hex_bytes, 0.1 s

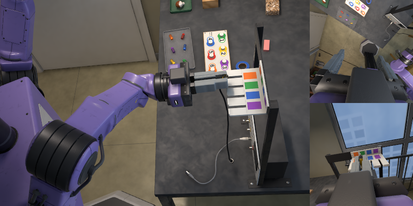R 36 675 490, 100 -5 -2, -2 0 -100, 10. L -133 516 802, 0 100 0, 33 0 -94, 94. Camera 1155, -15 83 54, 98 18 0

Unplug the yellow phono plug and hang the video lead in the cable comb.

7F180481D7E28007FEFFF800800800800800800000
